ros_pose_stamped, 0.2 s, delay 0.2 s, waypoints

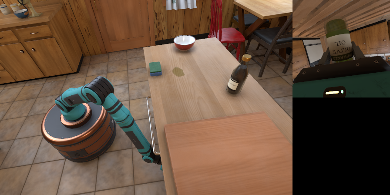R 994 160 377, 84 33 -42, -36 93 1, 59. Camera 1148 -213 1480, -49 50 -72, 78 62 -10
pose: {position: {x: 0.9938, y: 0.1597, z: 0.3766}, orientation: {x: -0.154, y: 0.829, z: 0.103, w: 0.528}}
gripper: {position: 0.0586}

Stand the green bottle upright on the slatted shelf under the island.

pose: {position: {x: 1.0235, y: 0.1653, z: 0.3596}, orientation: {x: -0.154, y: 0.828, z: 0.102, w: 0.529}}
gripper: {position: 0.0487}
